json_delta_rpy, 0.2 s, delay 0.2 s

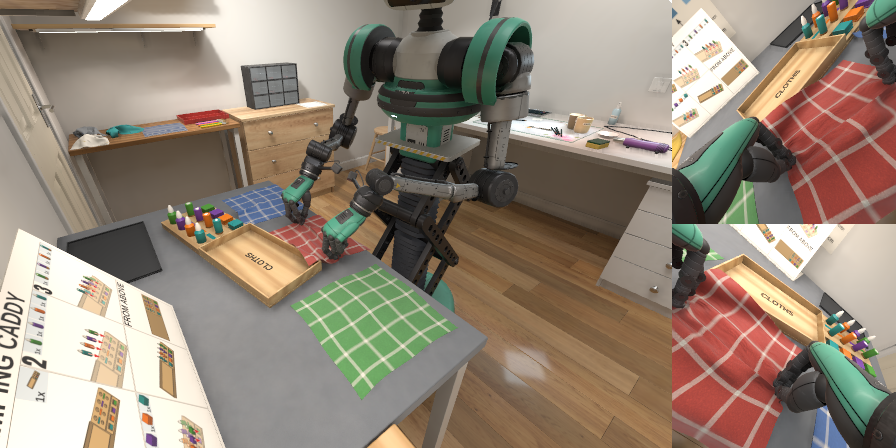R 405 -139 15, 1 4 -100, 100 -2 1, 0, tips 14 39 124, 22 46 124, 5 48 124, -10 43 56, -22 41 51. L 438 62 16, 0 -5 -100, -96 29 -2, 0, tips 13 -43 124, 23 -43 123, 7 -52 126, -10 -43 56, -22 -42 51. Base. Camera 882 557 512, -57 -63 -52, -74 68 -2

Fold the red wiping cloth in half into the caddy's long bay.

{"right": {"position": {"x": 0.2, "y": -0.3, "z": 4.2}}, "left": {"position": {"x": 0.0, "y": 0.0, "z": 4.3}}}
